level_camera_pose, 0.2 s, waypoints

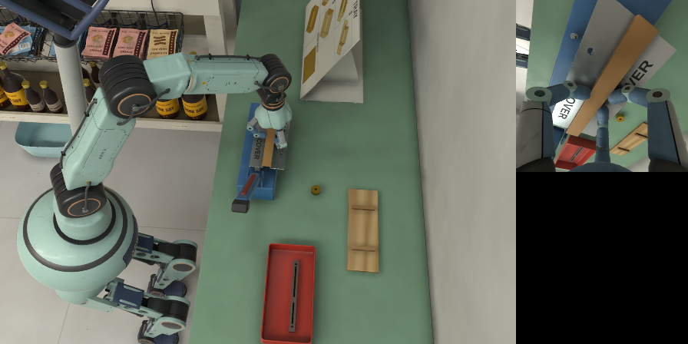R -1 1235 896, 0 100 -1, 99 -1 -13, 25, tips 0 -26 132, 15 10 131, -14 10 131. Base. Camera 1334, -3 84 54, 100 4 0
R500809474500600499599499487025t500500500i500500500m500500500 B500500500

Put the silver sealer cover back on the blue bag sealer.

R499809474500600499599500487009t500508497i500493498m500493498
